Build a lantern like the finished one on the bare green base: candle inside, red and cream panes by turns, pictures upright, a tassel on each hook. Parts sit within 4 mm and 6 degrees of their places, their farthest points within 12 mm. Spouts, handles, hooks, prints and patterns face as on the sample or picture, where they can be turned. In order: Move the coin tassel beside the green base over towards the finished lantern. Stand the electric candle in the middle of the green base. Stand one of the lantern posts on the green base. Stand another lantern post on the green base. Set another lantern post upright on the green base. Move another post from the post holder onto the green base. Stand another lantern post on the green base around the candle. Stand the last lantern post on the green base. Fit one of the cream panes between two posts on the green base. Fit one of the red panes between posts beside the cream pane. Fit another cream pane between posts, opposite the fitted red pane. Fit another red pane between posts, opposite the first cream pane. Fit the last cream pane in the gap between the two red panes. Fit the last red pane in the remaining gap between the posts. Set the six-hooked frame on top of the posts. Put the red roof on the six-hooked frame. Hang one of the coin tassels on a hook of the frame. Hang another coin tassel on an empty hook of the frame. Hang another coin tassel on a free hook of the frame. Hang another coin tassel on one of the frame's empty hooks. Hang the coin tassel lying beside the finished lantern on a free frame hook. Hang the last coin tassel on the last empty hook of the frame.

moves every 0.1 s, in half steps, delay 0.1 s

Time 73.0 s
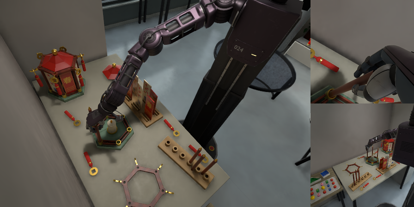C552 R454684355500600500409500459010t511528604i520550606m504551604r492536547l482535543e508605413

R500510500
R502512499
R503512501t500502499
R503512501
R503512501
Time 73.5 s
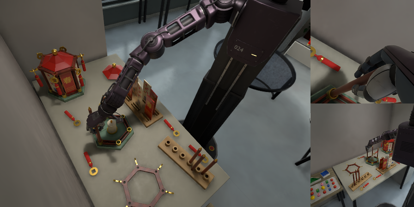C552 R454687355500600500409500459010t511527604i519550606m504550604r492536547l482535543e510607411

R502512499
R502512499t500502500
R503516501m501500500
R503518501t500503500
R503522501
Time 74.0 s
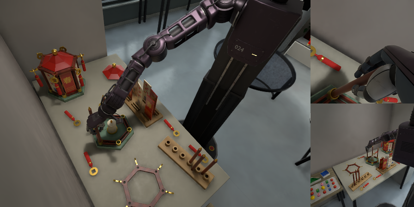C552 R454689355500600500409500459011t511527604i519550606m504550604r492536547l482535543e512609408

R504526502
R504528502t500504499m499500500
R504530502
R504530502
Rt500505499
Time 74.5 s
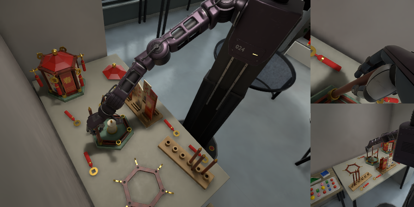C552 R454690355500600499409499459011t511527604i519550606m504550604r492536547l482535543e514611405

hold
hold
R504522502t501499500i500507500m500506501r500499502l500499502
R504514502t501497500i501507500m501507501r500498505l500499503
R504506502t501496500i501506500r500500504
